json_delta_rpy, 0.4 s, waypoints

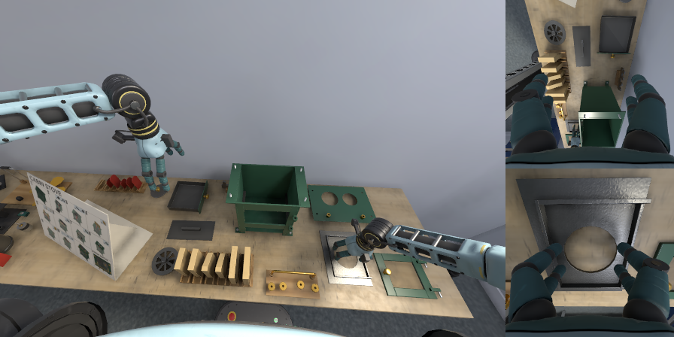R 351 -354 33, 0 0 -100, 1 -100 0, 75, tips 19 -46 131, 19 46 131, -19 46 131, -19 -46 131. L 453 270 385, 1 0 -100, 100 0 1, 112, tips 19 66 131, 19 -66 131, -19 -66 131, -19 66 131. Base. Camera 131 4 787, 64 4 -77, 6 -100 0

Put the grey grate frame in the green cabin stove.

{"right": {"position": {"x": -0.1, "y": -0.2, "z": -14.8}, "rotation": {"roll": -0.1, "pitch": -0.2, "yaw": 0.0}, "thumb": {"thumb_x": 0.0, "thumb_y": -0.2, "thumb_z": 0.0}, "index": {"index_x": 0.0, "index_y": 0.4, "index_z": 0.0}, "middle": {"middle_x": 0.0, "middle_y": 0.4, "middle_z": 0.0}, "ring": {"ring_x": 0.0, "ring_y": -0.4, "ring_z": 0.0}}, "left": {"position": {"x": -0.4, "y": 0.0, "z": 0.7}}}
